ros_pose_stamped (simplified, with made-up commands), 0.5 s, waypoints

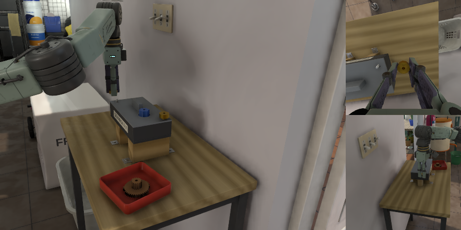R 747 -7 924, 1 1 -100, 43 90 1, 27. Camera 263 -825 1214, 63 67 -38, 74 -67 3
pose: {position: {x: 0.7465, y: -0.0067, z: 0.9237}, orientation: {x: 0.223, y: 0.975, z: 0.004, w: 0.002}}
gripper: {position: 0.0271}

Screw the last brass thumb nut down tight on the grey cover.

pose: {position: {x: 0.7225, y: -0.0665, z: 0.9438}, orientation: {x: -0.185, y: 0.983, z: 0.000, w: 0.000}}
gripper: {position: 0.0215}
